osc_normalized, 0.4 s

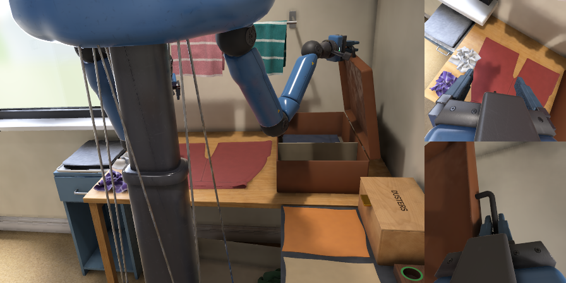R 572 -628 1267, 62 -78 -6, 1 -6 100, 16. L 490 143 1106, 57 21 -80, 34 -94 0, 94. Base. Camera -978 -333 1516, 91 18 -38, 16 -98 -8

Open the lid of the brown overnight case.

[-0.002, -0.059, 0.003, 0.000, 0.000, 0.000, 0.70, 0.000, 0.000, 0.000, 0.000, 0.000, 0.000, -1.00, 0.000, 0.000, 0.000]
